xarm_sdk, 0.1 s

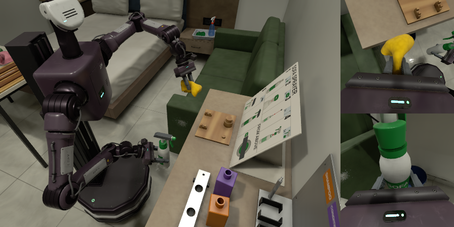R 407 -121 658, 89 14 -42, 16 -99 0, 59. L 540 158 895, 32 -38 -87, -73 -68 3, 21. Base. Camera 486 -742 1522, -5 74 -67, 100 4 -4
right.set_servo_cartesian([406.7, -121.2, 658.5, 179.6, -65.0, 9.6])
right.set_gripper_position(455)
left.set_servo_cartesian([540.1, 157.6, 895.1, 178.3, -30.0, -46.1])
left.set_gripper_position(159)
base.move(0.0, 0.0, 0.0)

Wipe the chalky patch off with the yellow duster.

right.set_servo_cartesian([406.7, -121.4, 658.9, 179.7, -65.0, 9.5])
right.set_gripper_position(378)
left.set_servo_cartesian([515.9, 168.5, 859.1, 181.6, -32.6, -43.8])
left.set_gripper_position(93)
base.move(0.1, -0.1, 0.0)
